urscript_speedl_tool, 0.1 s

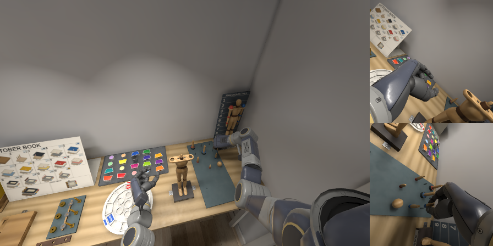R 203 720 533, 5 94 34, -99 0 13, 0, tips 15 38 124, 16 57 125, 7 45 63, -10 43 56, -22 42 51. L -134 556 293, 44 34 83, 88 0 -47, 17, tips 15 -24 124, 15 -69 126, 6 -43 75, -10 -40 66, -22 -39 60. Base. Camera 1634, 0 69 73, 100 0 0

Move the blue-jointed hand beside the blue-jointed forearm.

speedl(in_tool([0.028, 0.004, 0.057, 0.11, -0.23, 0.01]), a=5) # right
rq_move(255) # right
set_thumb([0.000, 0.000, 0.000]) # right
set_index([0.000, 0.000, 0.000]) # right
set_middle([0.000, 0.000, 0.000]) # right
set_ring([0.000, 0.000, 0.000]) # right
set_little([0.000, 0.000, 0.000]) # right
speedl(in_tool([0.000, 0.000, 0.000, 0.00, 0.00, 0.00]), a=5) # left
rq_move(210) # left
set_thumb([0.000, 0.000, 0.000]) # left
set_index([0.000, 0.000, 0.000]) # left
set_middle([0.000, 0.000, 0.000]) # left
set_ring([0.000, 0.000, 0.000]) # left
set_little([0.000, 0.000, 0.000]) # left
set_base([0.000, 0.000, 0.00])
